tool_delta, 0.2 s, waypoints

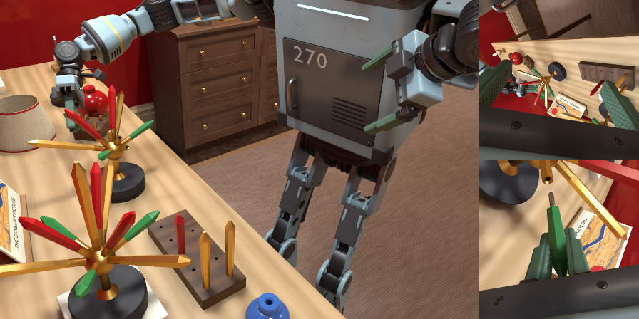R -431 526 941, 18 61 -77, 10 -79 -60, 17. L 235 296 649, -43 71 55, -6 59 -80, 110. Base. Camera 697, 1 55 83, 100 -2 0

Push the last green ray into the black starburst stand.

R507500507500500499483 L500500500 B500500500
